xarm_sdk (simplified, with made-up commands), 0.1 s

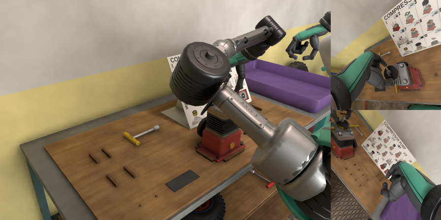R 418 -343 286, 0 1 -100, 93 38 1, 6, tips 17 32 106, 18 62 108, 6 44 74, -10 40 66, -21 39 59. L 475 -5 243, 0 1 -100, -95 -31 0, 28, tips 15 -17 125, 15 -76 125, 7 -43 74, -10 -40 66, -21 -39 59. Base. Camera -26 659 578, 69 -56 -46, -63 -78 1
right.set_servo_cartesian([418.1, -342.5, 285.6, 179.7, -0.2, 112.1])
right.set_gripper_position(50)
right.move_thumb(17.5, 32.1, 106.5)
right.move_index(17.8, 61.9, 108.3)
right.move_middle(6.1, 43.7, 73.9)
right.move_ring(-9.7, 39.8, 66.4)
right.move_little(-21.2, 38.8, 59.2)
left.set_servo_cartesian([474.6, -4.9, 242.8, -179.9, 0.3, -72.1])
left.set_gripper_position(248)
left.move_thumb(15.3, -16.8, 124.6)
left.move_index(15.0, -76.1, 125.4)
left.move_middle(6.6, -43.4, 73.9)
left.move_ring(-9.8, -40.2, 65.9)
left.move_little(-21.1, -39.3, 59.4)
base.move(0.0, 0.0, 0.0)

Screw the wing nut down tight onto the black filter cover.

right.set_servo_cartesian([418.3, -342.3, 285.4, 179.7, -0.2, 112.1])
right.set_gripper_position(49)
right.move_thumb(17.6, 32.1, 106.5)
right.move_index(17.7, 61.4, 108.2)
right.move_middle(6.0, 43.9, 74.2)
right.move_ring(-9.7, 39.7, 66.4)
right.move_little(-21.0, 38.8, 59.2)
left.set_servo_cartesian([467.3, -1.1, 243.0, -179.9, 0.3, -72.1])
left.set_gripper_position(252)
left.move_thumb(15.4, -16.3, 124.7)
left.move_index(15.0, -75.8, 125.3)
left.move_middle(6.6, -43.4, 74.1)
left.move_ring(-9.9, -39.8, 66.2)
left.move_little(-21.6, -39.1, 59.7)
